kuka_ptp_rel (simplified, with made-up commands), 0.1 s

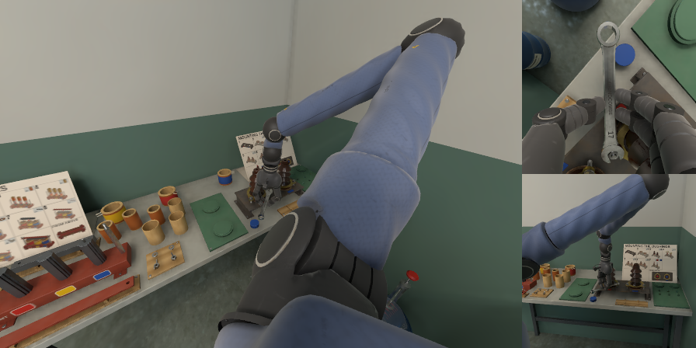R joints 35 126 -60 133 -52 8 104, 303 -686 88, 8 1 -100, 99 6 8, 11, tips 0 -16 176, 15 16 178, -15 19 177. Torso joints 613. Base. Head -68 32. Camera 84 -92 642, 32 -78 -53, -93 -38 0

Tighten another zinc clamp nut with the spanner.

PTP_REL {A1 -0.13, A2 -0.24, A3 0.35, A4 -0.04, A5 -0.25, A6 -0.07, A7 1.28}
GRIP(0.0)
